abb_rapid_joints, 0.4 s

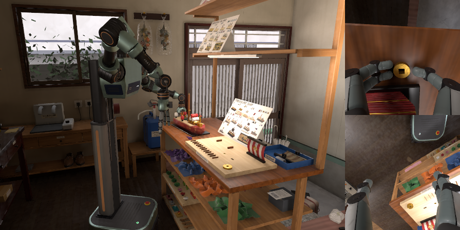R joints -28 137 122 116 -42 -58, 411 -361 243, 0 0 -100, 0 100 0, 126, tips 0 -75 146, 12 74 147, -12 74 147. L joints -13 61 78 64 -71 -161, 348 600 -1, 0 0 -100, 87 50 0, 36, tips 0 27 129, 12 -26 130, -12 -26 130. Torso joints 761. Base. Camera 689 -1515 593, -19 95 -24, 98 19 -1
T_ROB_R: MoveAbsJ [-28.1,136.8,121.7,116.4,-42.4,-57.8], vmax, fine, tool0;
T_ROB_R: g_MoveTo 126.1;
T_ROB_R: Set_thumb [0.0,-74.9,145.6];
T_ROB_R: Set_index [11.5,73.6,146.7];
T_ROB_R: Set_middle [-11.5,73.7,146.7];
T_ROB_L: MoveAbsJ [-13.2,60.5,77.9,63.6,-71.1,-161.2], vmax, fine, tool0;
T_ROB_L: g_MoveTo 36.4;
T_ROB_L: Set_thumb [0.0,27.3,129.4];
T_ROB_L: Set_index [11.5,-25.8,130.3];
T_ROB_L: Set_middle [-11.5,-26.5,130.2];
Set_torso [760.6];
Set_base [0.0,0.0,0.0];

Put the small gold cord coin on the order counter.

T_ROB_L: MoveAbsJ [-13.4,60.9,78.1,63.9,-71.0,-161.1], vmax, fine, tool0;
T_ROB_L: g_MoveTo 39.1;
T_ROB_L: Set_thumb [0.0,28.1,129.2];
T_ROB_L: Set_index [11.5,-26.7,130.4];
T_ROB_L: Set_middle [-11.5,-27.8,130.3];
Set_base [-0.1,-0.3,0.0];
